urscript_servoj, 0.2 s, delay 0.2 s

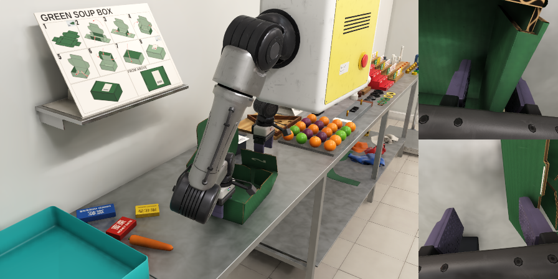R joints 36 57 -85 115 45 -67 56, 319 -275 119, 0 0 -100, -17 98 0, 75. L joints 9 22 -65 101 17 -84 74, 256 67 32, 0 0 -100, -18 98 0, 44. Torso joints 623. Base. Camera -441 942 763, 60 -70 -39, -76 -65 0
servoj([0.6368, 0.9991, -1.4865, 2.0002, 0.7823, -1.1752, 0.9715]) # right
rq_move(52) # right
servoj([0.1511, 0.3925, -1.1389, 1.7563, 0.3009, -1.4591, 1.3001]) # left
rq_move(136) # left
set_torso([0.623])
set_base([0.000, 0.000, 0.0000])

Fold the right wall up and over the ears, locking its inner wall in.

servoj([0.6438, 0.8847, -1.4993, 2.0596, 0.7336, -1.2981, 1.1015]) # right
rq_move(51) # right
servoj([0.1475, 0.3896, -1.1429, 1.7346, 0.2963, -1.4438, 1.2984]) # left
set_torso([0.621])
set_base([0.000, 0.000, -0.0002])
